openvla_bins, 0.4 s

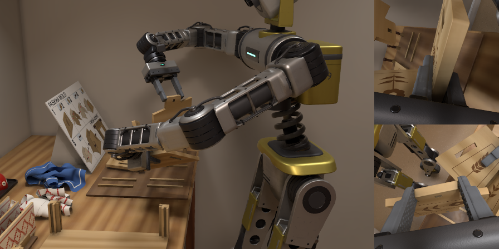R -48 -91 1511, 40 86 -33, -81 16 -56, 55. L -94 100 1414, 44 26 86, 6 95 -32, 11. Base. Camera 1388, 0 -96 -27

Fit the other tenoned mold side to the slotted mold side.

132 136 105 79 113 109 103 131 130 152 135 144 143 0 128 128 128
